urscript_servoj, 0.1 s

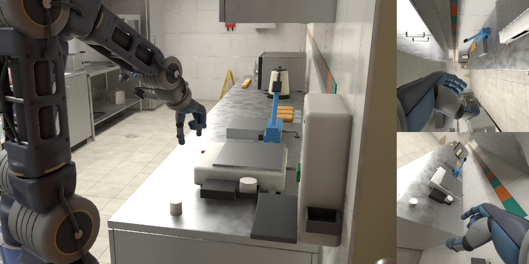R joints -20 -7 2 128 2 17 2, 574 35 333, 7 8 -99, 94 33 9, 33, tips 12 9 105, 13 72 105, 6 37 62, -8 34 55. L joints 25 14 -20 100 -24 4 -15, 628 564 414, 3 68 -73, -94 -23 -24, 45, tips 13 -9 105, 18 -67 105, 4 -67 105, -10 -69 102. Torso joints 641. Camera 86 -808 625, 50 82 -28, 85 -52 -1
servoj([-0.3516, -0.1227, 0.0340, 2.2338, 0.0425, 0.2937, 0.0299]) # right
rq_move(150) # right
set_thumb([0.012, 0.009, 0.105]) # right
set_index([0.013, 0.072, 0.105]) # right
set_middle([0.006, 0.037, 0.062]) # right
set_ring([-0.008, 0.034, 0.055]) # right
servoj([0.4391, 0.2426, -0.3537, 1.7367, -0.4169, 0.0701, -0.2584]) # left
rq_move(112) # left
set_thumb([0.013, -0.009, 0.105]) # left
set_index([0.018, -0.067, 0.105]) # left
set_middle([0.004, -0.067, 0.105]) # left
set_ring([-0.010, -0.069, 0.102]) # left
set_torso([0.641])

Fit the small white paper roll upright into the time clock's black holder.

servoj([-0.3618, -0.0125, 0.1047, 2.2258, -0.0229, 0.1657, 0.1177]) # right
rq_move(136) # right
set_thumb([0.013, 0.005, 0.105]) # right
set_index([0.013, 0.074, 0.105]) # right
set_ring([-0.009, 0.034, 0.056]) # right
servoj([0.6815, 0.3148, -0.1315, 1.7730, -0.5821, -0.1237, -0.2480]) # left
rq_move(148) # left
set_thumb([0.013, -0.015, 0.105]) # left
set_index([0.018, -0.064, 0.105]) # left
set_middle([0.004, -0.066, 0.105]) # left
set_ring([-0.010, -0.062, 0.102]) # left
